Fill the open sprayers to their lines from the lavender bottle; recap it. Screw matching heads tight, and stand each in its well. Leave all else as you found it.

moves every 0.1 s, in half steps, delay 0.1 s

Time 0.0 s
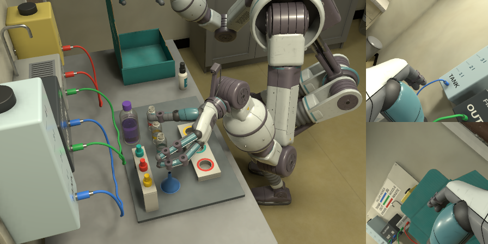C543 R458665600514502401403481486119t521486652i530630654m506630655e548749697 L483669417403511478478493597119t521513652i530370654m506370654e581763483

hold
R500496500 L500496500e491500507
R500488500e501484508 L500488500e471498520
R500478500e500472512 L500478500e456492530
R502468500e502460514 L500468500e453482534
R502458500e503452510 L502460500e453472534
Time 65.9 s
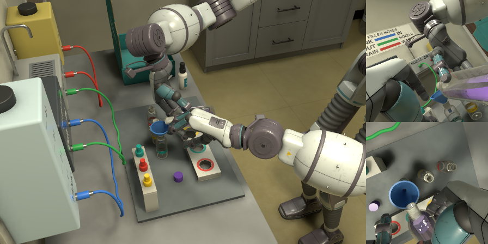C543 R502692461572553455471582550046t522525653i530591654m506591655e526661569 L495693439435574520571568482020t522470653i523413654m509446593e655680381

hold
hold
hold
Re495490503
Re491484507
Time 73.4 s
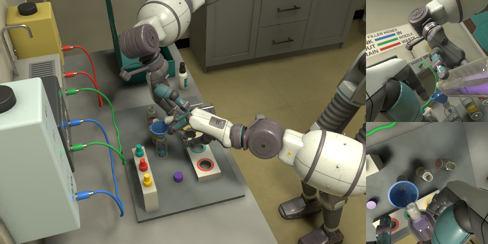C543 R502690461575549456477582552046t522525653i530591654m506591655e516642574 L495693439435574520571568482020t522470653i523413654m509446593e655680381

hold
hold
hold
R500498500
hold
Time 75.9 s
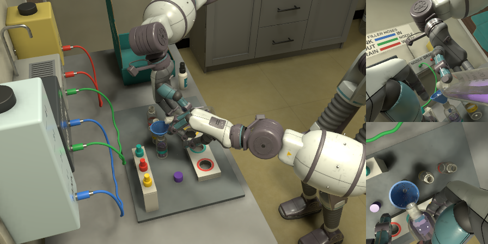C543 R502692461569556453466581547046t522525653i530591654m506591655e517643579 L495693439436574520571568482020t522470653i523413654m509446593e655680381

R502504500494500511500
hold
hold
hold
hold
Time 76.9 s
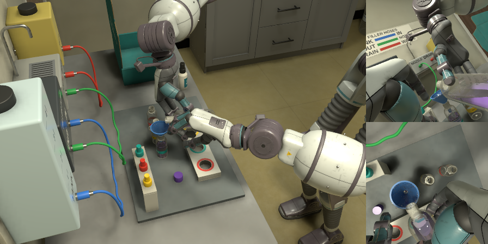C543 R502693461565559452461580545046t522525653i530591654m506591655e518643583 L495693439436574520571568482020t522470653i523413654m509446593e655680381

hold
hold
hold
hold
hold
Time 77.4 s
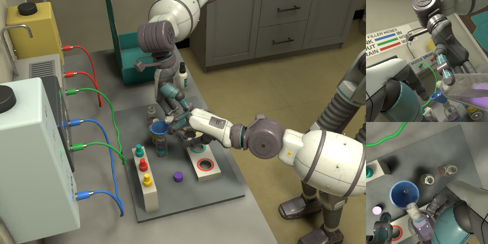C543 R502693461565559452461580545046t522525653i530591654m506591655e518643583 L495693439436574520571568482020t522470653i523413654m509446593e655680381

hold
R502500500499500504500 L498498502505498497500t500497500i500501501
R504502503497500510500 L495494505509498493500t500495500i500503501
R506506503494500517500 L490488511520496487500i500504500
R507508507491500523500 L486486516529496482500t500495500i501507500
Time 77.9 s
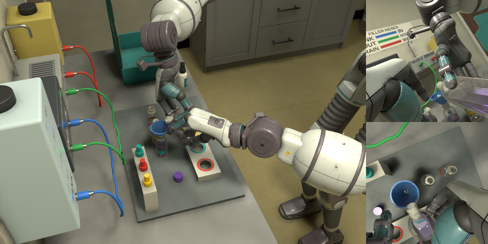C543 R502694461562561451457579544046t522525653i530591654m506591655e518643584 L494693439438575523574566485016t522467653i523415655m509446593e654680382

R510508515488500529500e513502554 L479490521535494479500t500493498i501509498m500500499
R512506528488500533500e519500569 L477496523533494480500t499500500i500501500m499500500
R514504544485500536500e527502586 L477508523524496483500t499499500i500503500
R514502558485500536500e535504598 L477516521515496490500t501491498i502510498m500500498
R512502572485500534500e542502607 L481522520t500501500i500500501m500500501
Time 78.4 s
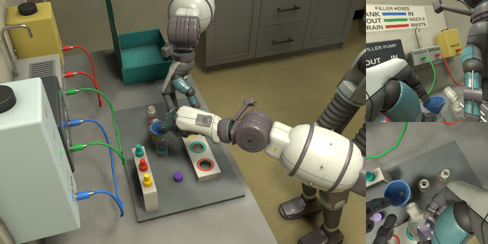C543 R504696468544570444436568536046t522524653i530591654m506591655e522644598 L490692445448576540583555504009t521463653i523421655m508446592e647683385

R510500576486500532500e548498607 L486520516t500502501i500497501
R510500572486500530500e549494599 L489514509500500500500i499493501
R510502562488500527500e547494585 L493510505
R508502543491500519500e536494559 L496506499
R504500527494500511500
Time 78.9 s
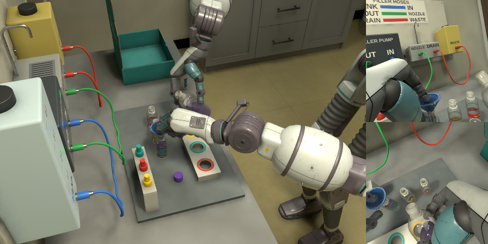C543 R506696485524572435420552529046t522524653i530591654m506591655e533644623 L487696448449575541584554506009t521463654i524421655m508446593e643686389

R502500512
hold
R500500500
hold
hold
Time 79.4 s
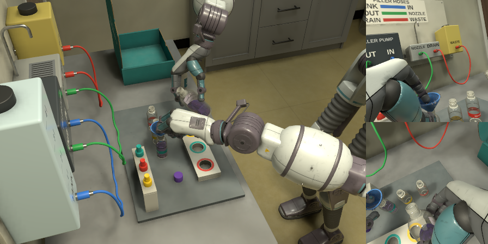C543 R506697487522572434418550528046t522524653i530591654m506591655e536643628 L486696448449575541584554506010t521463654i524421655m508446593e643686389

Lt500495499i500502500
Lt500493499i500504500
Lt500494500
Lt500496500i500504500
Lt500497500i500504500
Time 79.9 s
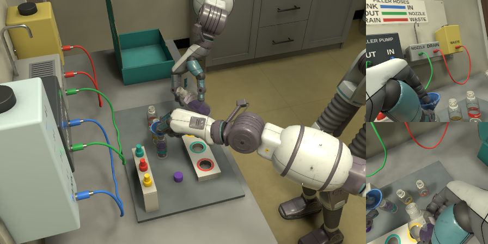C543 R506696487522572434418551528046t522524653i530591654m506591655e536643628 L486696448449575541584554506002t522457653i524424655m508446593e643686389

Lt500496500i501504500
Lt500496500i501504500
Lt500496500i501504500
Lt500496500i500504500
Lt500496500i500504500
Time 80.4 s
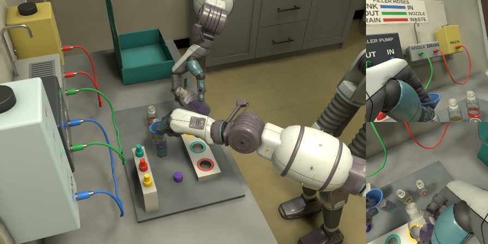C543 R506696487522572434418551528046t522524653i530591654m506591655e536643628 L486696448449575541584554506000t522452653i525430655m508446593e643686389

Li500505500
Lt500499499i500502499m500500499
Lt500495498i501505498m500500497
Lt501488496i502511496m500501496
Lm500500496
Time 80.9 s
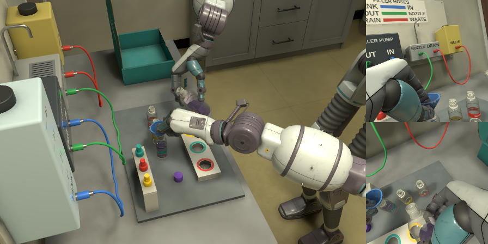C543 R506696487522572434418551528046t522524653i530591654m506591655e536643628 L486696448449575541584554506000t522451653i525433655m508446591e643686389

Lm500500496
L500498500500500502500m501500496
L502496500m501500496
L502488500501500504500m500500496
L500478500501500506500
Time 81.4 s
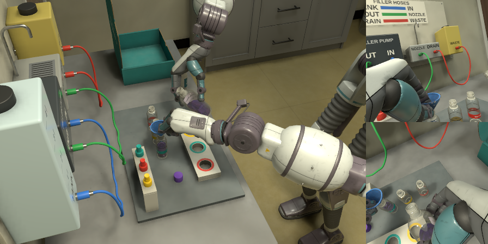C543 R506697487522572434418551528046t522524653i530591654m506591655e536643628 L487696448448575541584555506000t522450653i525433655m509446585e643686390

L500468502501500506500m500500496
L499460504
L496460512500500502500
L493464523m500499498
L489476539
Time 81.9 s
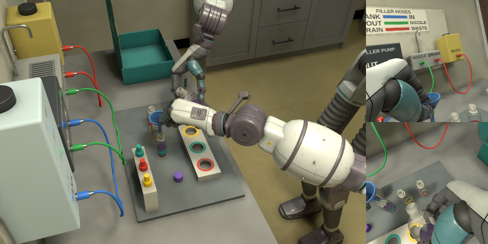C543 R506696487522572434418550528046t522524653i530591654m506591655e536643628 L486687449445573541581558506000t522450653i525433655m509446581e643686390

L485484550
L485494552
L485502548
L489504537
L494504527
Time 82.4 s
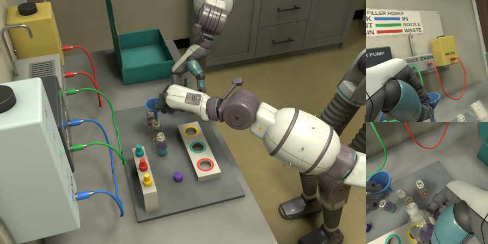C543 R506697487522572434418551528046t522524653i530591654m506591655e536643628 L482685461445573542582557506000t522450653i525433655m509445579e637692399

L498502514
hold
hold
hold
L500504498
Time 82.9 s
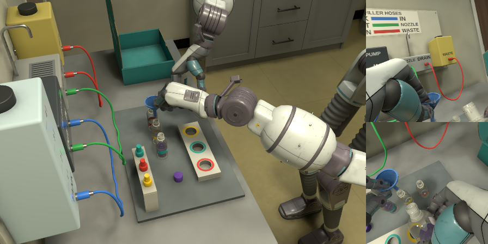C543 R506696487522572434418550528046t522524653i530591654m506591655e536643628 L482685464445573542582558507000t522450653i525433655m509445579e635693402

L500508498502500498500
L500514498
L500518498503500496500
L500522498
L500520498
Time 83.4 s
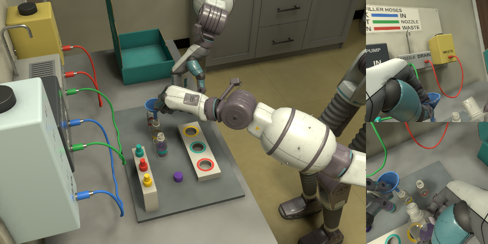C543 R506697487522572434418551528046t522524653i530591654m506591655e536643628 L482688463447573543582556507000t522450653i525433655m509445579e636694402

L500516500
L500510500
hold
L502502500
hold
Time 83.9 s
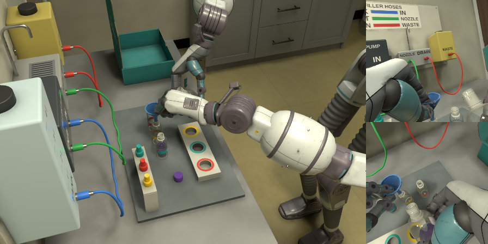C543 R506696487522572434418551528046t522524653i530591654m506591655e536643628 L482691463447573543583556507000t522450653i525433655m509445579e636694402

L500500500
hold
hold
hold
hold
